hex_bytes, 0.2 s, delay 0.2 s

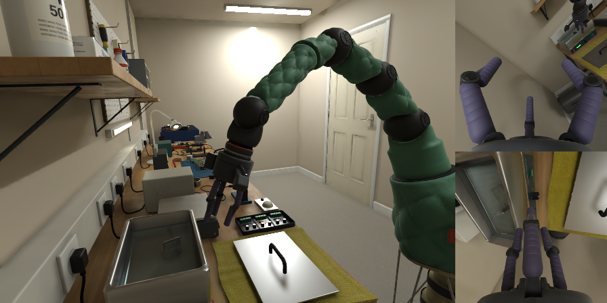R -36 254 490, -35 93 -8, 69 32 65, 41. L 521 -39 282, -99 7 -12, -10 29 95, 102. Camera 428, -1 21 98, 100 4 0

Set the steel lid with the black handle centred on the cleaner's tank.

6989B47D68058396958DF800800800800800800000
